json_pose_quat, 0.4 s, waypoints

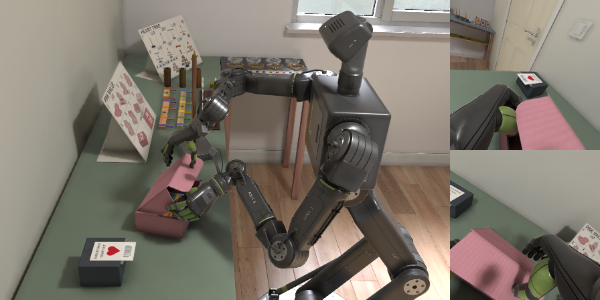R 502 -38 962, 2 1 -100, 99 -15 2, 60, tips 14 9 124, 21 84 126, 4 84 125, -12 84 121, -28 86 109. L 514 96 888, 83 -18 -52, -21 -98 1, 0, tips 16 -42 124, 21 -55 127, 4 -43 122, -12 -46 119, -23 -51 108. Base. Camera 379 1283 1755, -1 -87 -49, -100 -1 4
{"right": {"position": [0.502, -0.038, 0.962], "rotation": [0.003, 0.758, 0.652, 0.008], "gripper": 0.060, "thumb": [0.014, 0.009, 0.124], "index": [0.021, 0.084, 0.126], "middle": [0.004, 0.084, 0.125], "ring": [-0.012, 0.084, 0.121], "little": [-0.028, 0.086, 0.109]}, "left": {"position": [0.514, 0.096, 0.888], "rotation": [0.054, 0.867, -0.091, 0.487], "gripper": 0.000, "thumb": [0.016, -0.042, 0.124], "index": [0.021, -0.055, 0.127], "middle": [0.004, -0.043, 0.122], "ring": [-0.012, -0.046, 0.119], "little": [-0.023, -0.051, 0.108]}, "base": [0.000, 0.000, 0.000]}

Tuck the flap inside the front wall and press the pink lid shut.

{"right": {"position": [0.502, -0.038, 0.952], "rotation": [0.005, 0.756, 0.654, 0.006], "gripper": 0.059, "thumb": [0.016, 0.010, 0.125], "index": [0.021, 0.084, 0.125], "ring": [-0.012, 0.085, 0.121]}, "left": {"position": [0.504, 0.100, 0.889], "rotation": [0.054, 0.871, -0.091, 0.480], "gripper": 0.025, "thumb": [0.015, -0.023, 0.124], "index": [0.021, -0.066, 0.126], "middle": [0.002, -0.060, 0.124], "ring": [-0.013, -0.061, 0.121], "little": [-0.028, -0.069, 0.109]}}
